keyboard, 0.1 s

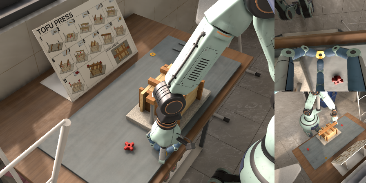R 92 835 612, 0 100 1, -94 0 -33, 24, tips 0 -19 132, 17 10 133, -18 10 133. Base. Camera 848, 1 68 74, 100 -1 0

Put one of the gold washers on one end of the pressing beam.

> x7 thumb 0 2 0 index -1 0 0 middle 1 0 0
